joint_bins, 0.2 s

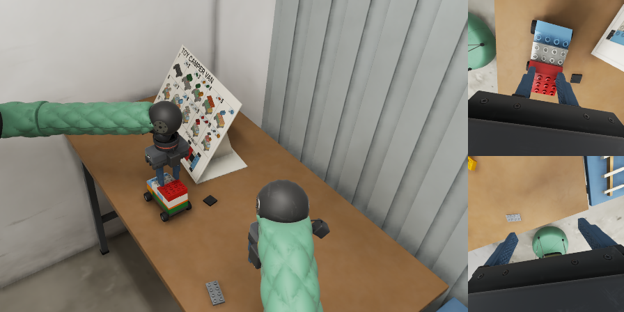R joints 63 35 -63 108 -108 106 -115, 734 -105 253, 0 0 -100, 0 -100 0, 110. L joints 33 52 -38 108 61 -100 137, 707 380 119, -1 -1 -100, 99 17 -1, 38. Torso joints 727. Base. Camera 407 -499 993, 38 66 -65, 89 -46 5

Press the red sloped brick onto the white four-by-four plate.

128 129 128 129 128 128 129 255 127 128 128 130 127 128 129 88 128 128 128 128
